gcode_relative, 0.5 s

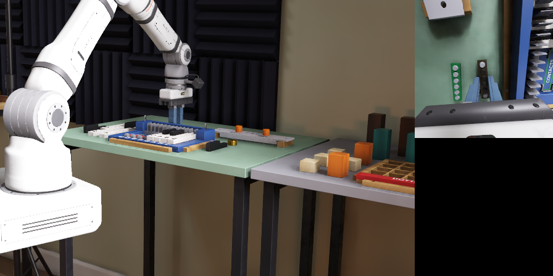R 616 207 797, -1 0 -100, -97 -25 1, 17. Base. Camera -552 -1255 1119, 65 73 -18, 75 -66 3

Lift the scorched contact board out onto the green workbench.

G91 G1 X0.3 Y0.2 Z-2.2 A-0.3 B0.0 C0.0 S32.0
